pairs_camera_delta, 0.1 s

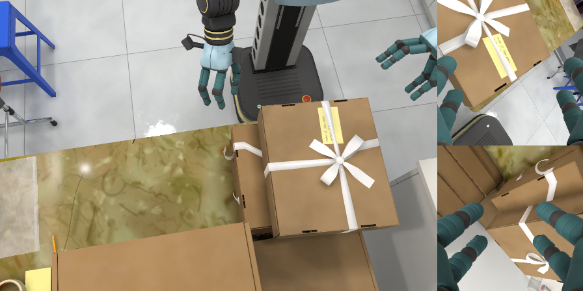R 5 -118 859, 3 77 64, 46 -58 67, 47, tips 19 -32 131, 19 32 131, -19 32 131, -19 -32 131. L 421 -161 863, -66 59 47, -75 -55 -36, 98, tips 19 57 131, 19 -57 131, -19 -57 131, -19 57 131. Camera 1185, 1 -33 -94

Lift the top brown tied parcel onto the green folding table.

R: position x=+14 y=+27 z=-1 rotation rx=-6.9 ry=-5.8 rz=-9.1 grip=-1 thumb thumb_x=+0 thumb_y=+0 thumb_z=-1 index index_x=+0 index_y=+0 index_z=+0 middle middle_x=+0 middle_y=+0 middle_z=+0 ring ring_x=+0 ring_y=+0 ring_z=+0 | L: position x=+17 y=+8 z=+2 rotation rx=-7.0 ry=-5.4 rz=+7.2 grip=+1 thumb thumb_x=+0 thumb_y=+0 thumb_z=+0 index index_x=+0 index_y=-1 index_z=-1 middle middle_x=+0 middle_y=-1 middle_z=-1 ring ring_x=+0 ring_y=+1 ring_z=-1
